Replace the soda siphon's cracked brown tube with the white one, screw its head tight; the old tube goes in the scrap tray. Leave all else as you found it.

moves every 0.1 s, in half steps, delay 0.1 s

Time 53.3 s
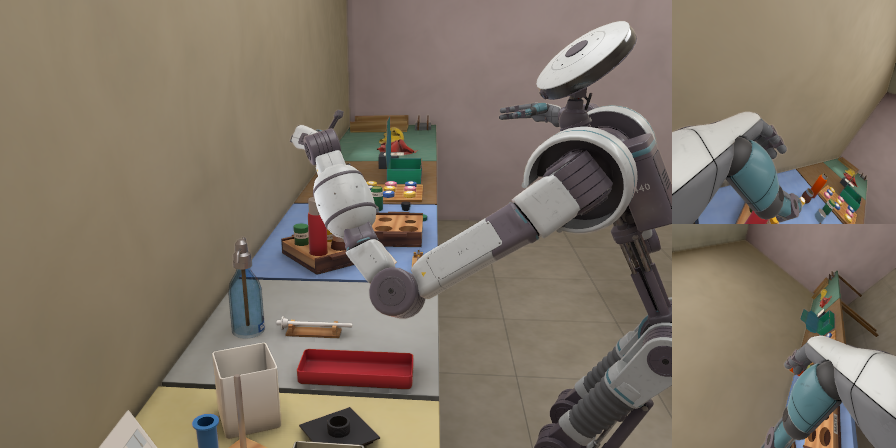C518 R642590818401506490491507599119t521486652i530630654m506630655e739684750 L485592729535539585588518456076t522489653i530393655m506393654e532658602

R348572471502486498500 L483516479480484499500
R343572455502486498500e442528502 L483518481480484497500
R342570443502484498500e432530501 L483518481480484497500
R345568429502484498500 L483518481480484497500
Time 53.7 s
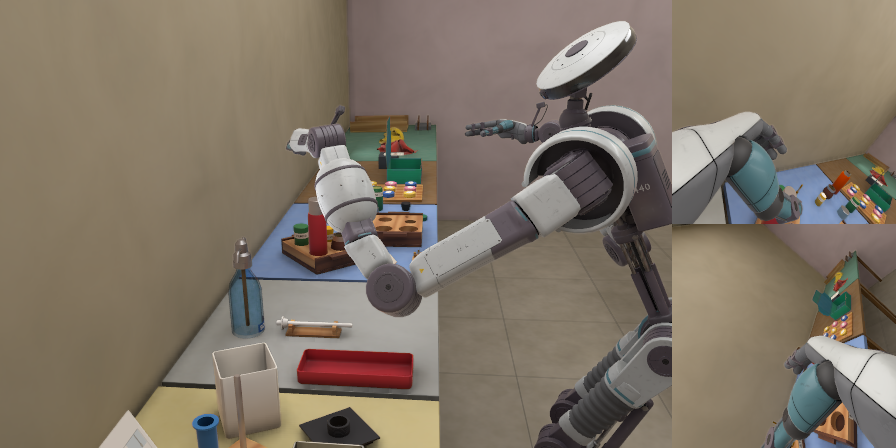C518 R611604810402508480480506598119t521486652i530630654m506630655e728689751 L481596725526549583593510464075t522490653i530395655m506394654e530654598

R349566419502486498500 L483518481480486497500
R358562406502486498500 L485518481480486497500
R367558398502484498500 L483518479480484497500
R379552391502484498500 L483518479480484499500
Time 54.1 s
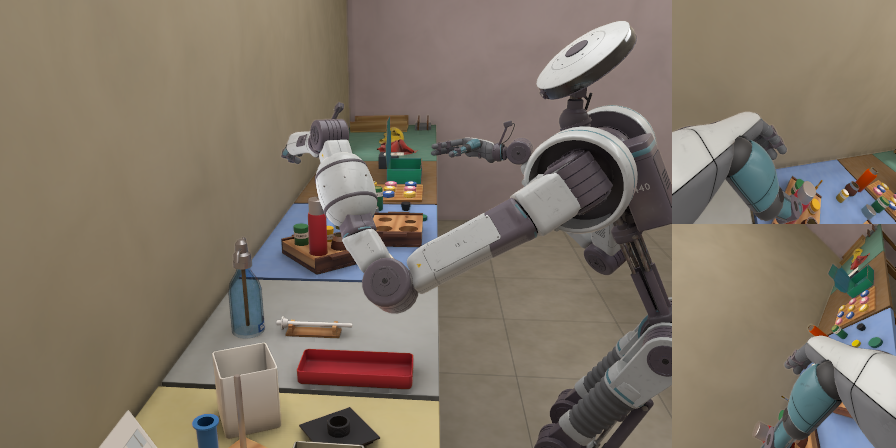C518 R582618793405509470470505595119t521486652i530630654m506630655e712696748 L478600721519560578596504473075t522490653i530395655m506394654e528650596

R390546386502484498500 L485518481480484499500
R402540385504484498500 L485518483480484497500
R414536386504484498500 L483518483478484496500
R426530388502484498500 L483516481478484496500
